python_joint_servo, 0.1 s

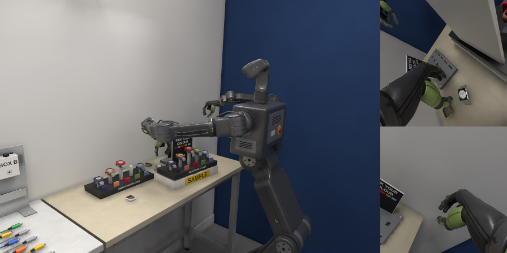R joints 96 74 -87 119 -131 57 -123, 538 -312 287, 38 0 -93, 93 0 38, 16, tips 15 31 125, 24 62 125, 6 62 125, -10 40 66, -22 39 59. L joints 79 30 -85 63 116 -67 -83, 571 113 103, 17 -4 -98, 24 97 0, 54, tips 15 -13 124, 23 -81 125, 6 -81 125, -10 -40 66, -21 -39 60. Torso joints 473. Base. Camera -523 1310 657, 58 -78 -23, -80 -60 3
right.servo_j([1.677, 1.290, -1.523, 2.076, -2.289, 1.000, -2.145])
right.gripper.move(0.016)
right.move_thumb(0.015, 0.031, 0.125)
right.move_index(0.024, 0.062, 0.125)
right.move_middle(0.006, 0.062, 0.125)
right.move_ring(-0.010, 0.040, 0.066)
right.move_little(-0.022, 0.039, 0.059)
left.servo_j([1.373, 0.530, -1.480, 1.107, 2.029, -1.162, -1.452])
left.gripper.move(0.054)
left.move_thumb(0.015, -0.013, 0.124)
left.move_index(0.023, -0.081, 0.125)
left.move_middle(0.006, -0.081, 0.125)
left.move_ring(-0.010, -0.040, 0.066)
left.move_little(-0.021, -0.039, 0.060)
torso.move(0.473)
base.move(0.000, 0.000, 0.000)

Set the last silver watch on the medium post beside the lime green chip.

right.move_little(-0.021, 0.039, 0.060)
left.servo_j([1.339, 0.484, -1.464, 0.964, 2.069, -1.286, -1.723])
left.move_thumb(0.015, -0.012, 0.124)
left.move_middle(0.006, -0.082, 0.125)
